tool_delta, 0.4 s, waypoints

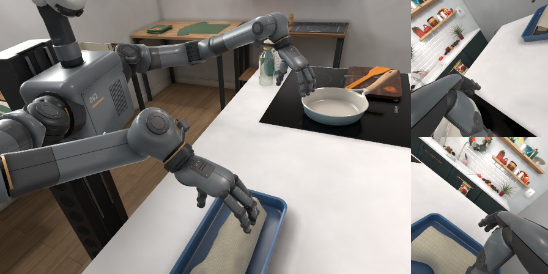R -4 448 384, 14 99 -6, 88 -15 -45, 96, tips 17 -13 122, 29 106 123, 6 107 125, -18 107 121. L 259 437 893, 1 100 0, -58 0 81, 96, tips 17 13 122, 29 -106 124, 6 -107 125, -18 -107 121. Base. Camera 592, -6 57 82, 99 10 0

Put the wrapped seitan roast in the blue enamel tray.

R523482462500500500500t500501500i500500500m500500500r500500500 L500500500t501500501i500500500m500500500r500500500 B500500500
